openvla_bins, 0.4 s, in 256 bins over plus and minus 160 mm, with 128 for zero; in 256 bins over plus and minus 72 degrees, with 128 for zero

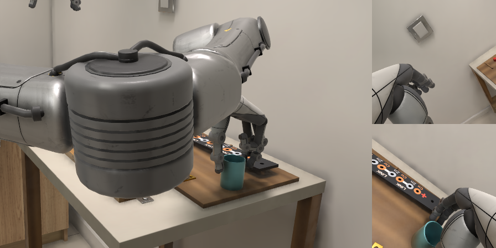R 89 70 791, -7 96 28, 81 -11 57, 55, tips 13 15 134, 26 86 136, 6 86 136, -11 43 71. L -366 -334 1183, -7 96 28, -81 11 -58, 104, tips 9 10 133, 25 -112 135, 6 -113 135, -11 -113 131. Base. Camera 343, 7 -96 -28

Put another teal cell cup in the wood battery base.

128 129 128 128 128 128 114 129 132 128 128 124 128 128 124 128 128 128 128 128 128 128 128 128 128 255 128 128 128 128 128 128 128 128 128 128 128 128 128 128 128
